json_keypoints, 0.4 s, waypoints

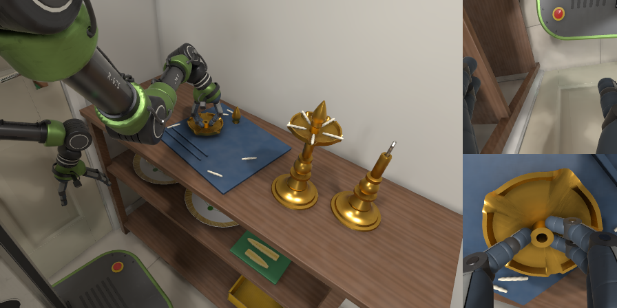R 573 68 861, 0 0 -100, -72 70 0, 14, tips 0 -16 145, 12 14 146, -12 16 146. L 159 206 677, 17 -3 -99, -97 17 -17, 126, tips 0 75 145, 12 -74 147, -12 -74 147. Base. Camera 31 -569 1466, 55 51 -67, 72 -69 7
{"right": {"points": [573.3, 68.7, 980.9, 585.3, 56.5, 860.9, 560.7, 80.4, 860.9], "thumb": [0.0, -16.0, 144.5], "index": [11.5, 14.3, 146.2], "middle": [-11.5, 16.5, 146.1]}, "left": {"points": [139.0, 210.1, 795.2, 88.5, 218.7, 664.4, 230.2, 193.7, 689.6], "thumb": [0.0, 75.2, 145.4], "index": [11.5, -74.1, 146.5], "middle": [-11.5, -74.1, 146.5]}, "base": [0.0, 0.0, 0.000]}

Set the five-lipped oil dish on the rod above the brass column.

{"right": {"points": [587.9, 41.7, 1027.8, 595.0, 34.4, 907.8, 580.6, 48.4, 907.8], "thumb": [0.0, 7.7, 133.4], "index": [11.5, -4.7, 138.3], "middle": [-11.5, -3.9, 137.6]}, "left": {"points": [138.7, 210.4, 795.1, 88.2, 219.0, 664.3, 229.9, 193.9, 689.6]}}
